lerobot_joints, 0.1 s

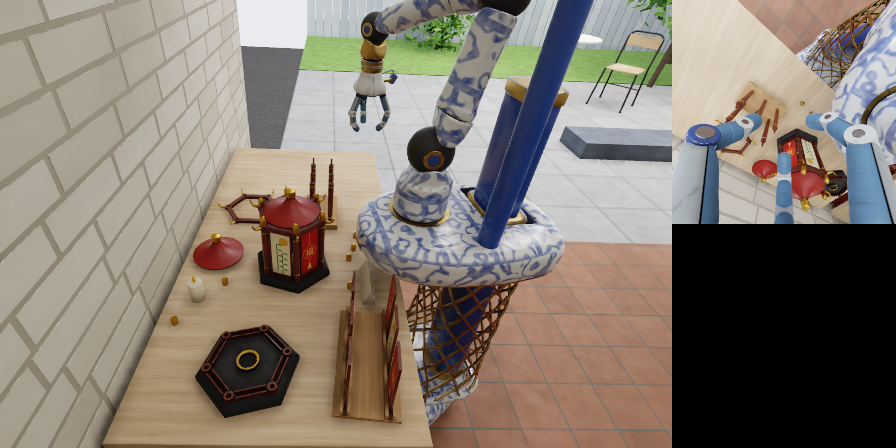R joints 13 -19 -46 130 -15 64 -141, 156 -251 340, 0 0 -100, 0 100 0, 57, tips 0 -37 147, 31 18 147, -31 18 147. Torso joints 592. Base. Camera 439 778 765, -16 -79 -60, -98 17 4
{"j1.pos": 13.1, "j2.pos": -19.2, "j3.pos": -46.1, "j4.pos": 129.9, "j5.pos": -15.2, "j6.pos": 64.5, "j7.pos": -140.9, "grip.pos": 40, "thumb_x.pos": 0.0, "thumb_y.pos": -36.7, "thumb_z.pos": 146.7, "index_x.pos": 31.4, "index_y.pos": 18.4, "index_z.pos": 146.8, "middle_x.pos": -31.4, "middle_y.pos": 18.4, "middle_z.pos": 146.8, "t1.pos": 592.4, "forward.pos": 0.0, "left.pos": 0.0, "turn_left.pos": 0.0}

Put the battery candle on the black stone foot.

{"j1.pos": 12.9, "j2.pos": -19.0, "j3.pos": -45.7, "j4.pos": 130.0, "j5.pos": -15.0, "j6.pos": 64.3, "j7.pos": -140.4, "grip.pos": 40, "thumb_x.pos": 0.0, "thumb_y.pos": -36.3, "thumb_z.pos": 146.1, "index_x.pos": 31.8, "index_y.pos": 18.7, "index_z.pos": 147.0, "middle_x.pos": -31.8, "middle_y.pos": 18.7, "middle_z.pos": 147.0, "t1.pos": 592.4, "forward.pos": 0.1, "left.pos": -0.1, "turn_left.pos": 0.0}
